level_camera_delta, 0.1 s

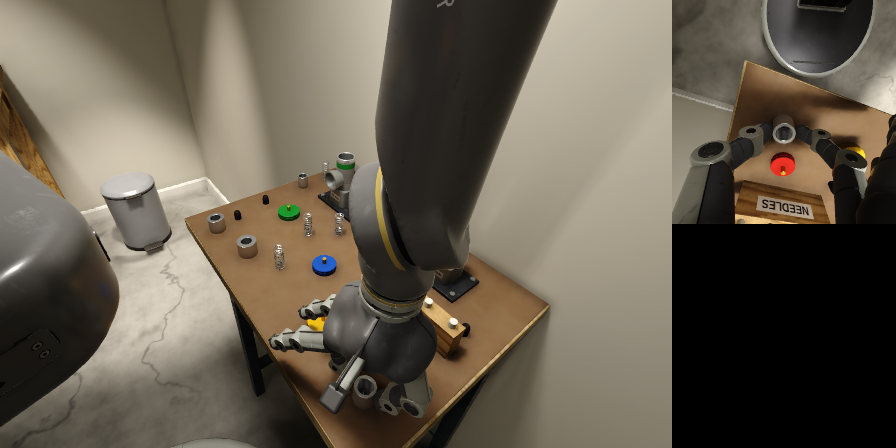R 51 421 212, -4 100 3, -81 -5 58, 27, tips 0 -26 176, 30 125 156, 0 24 178, -30 125 156. Camera 458, 2 61 79, 100 -3 0

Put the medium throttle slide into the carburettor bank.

R500500500500500500485t500504498i500496504m500493497r500496504
